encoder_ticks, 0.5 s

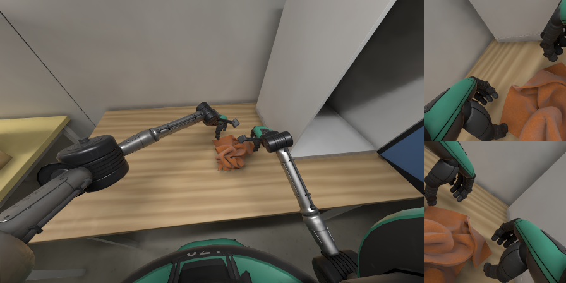R joints 2 14 -6 115 -2 -67 23, 500 -241 885, 19 -3 -98, 97 -18 19, 46, tips 14 16 124, 21 77 126, 4 77 125, -13 77 121, -27 79 109. L joints 67 5 -80 59 45 -48 33, 589 -102 874, 1 -3 -100, -87 50 -3, 53, tips 15 -13 124, 21 -80 126, 4 -80 125, -12 -81 122, -28 -83 109. Torso joints 321. Base. Head -6 46. Camera 103 -8 1374, 66 -7 -75, -10 -100 1
2073,2210,1982,3361,2021,1283,2305,46,14,16,124,21,77,126,4,77,125,-13,77,121,-27,79,109,2812,2101,1134,2722,2566,1502,2418,53,15,-13,124,21,-80,126,4,-80,125,-12,-81,122,-28,-83,109,321,0,0,2048,1983,2568

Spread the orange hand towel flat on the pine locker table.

2055,2189,1979,3354,1969,1292,2342,45,14,16,124,21,77,125,4,77,125,-13,77,121,-27,79,109,2808,2038,1135,2661,2461,1403,2621,52,15,-13,124,21,-81,126,4,-80,125,-12,-81,122,-28,-83,109,320,0,0,2048,1983,2568
